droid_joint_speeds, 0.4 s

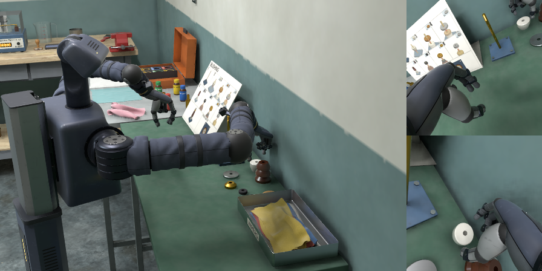R joints 91 25 -92 82 62 -63 51, 665 -62 66, 0 0 -100, 98 22 0, 43, tips 15 7 124, 15 86 125, 6 44 74, -10 40 66, -21 39 60. L joints 117 64 -98 138 75 -80 77, 423 198 163, 0 -5 -100, -100 0 0, 33, tips 16 -22 125, 24 -71 126, 6 -71 126, -10 -40 66, -22 -39 59. Torso joints 616. Base. Camera -378 -1454 843, 47 80 -37, 86 -51 -2

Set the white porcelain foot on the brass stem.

[-0.07, 0.00, -0.01, -0.01, -0.06, 0.04, 0.02, 0.57, 0.000, -0.005, 0.000, 0.000, -0.002, 0.002, 0.000, 0.000, 0.000, 0.000, 0.000, 0.000, 0.000, 0.000, 0.000, 0.00, 0.00, 0.00, 0.00, 0.00, 0.00, 0.00, 0.65, 0.000, 0.000, 0.000, 0.000, 0.000, 0.000, 0.000, 0.000, 0.000, 0.000, 0.000, 0.000, 0.000, 0.000, 0.000, -0.001, 0.000, 0.000, 0.000]
